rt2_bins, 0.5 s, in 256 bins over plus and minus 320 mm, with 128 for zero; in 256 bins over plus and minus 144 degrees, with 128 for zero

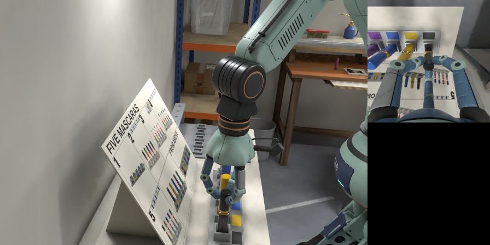R 408 340 119, 1 -1 -100, 48 88 0, 17, tips 0 -16 146, 14 8 146, -14 8 146. Base. Camera 430 977 559, 10 -91 -41, -99 -13 4

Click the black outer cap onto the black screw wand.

0 128 128 127 128 128 128 251 128 125 130 133 131 131 123 131 131 128 128 128
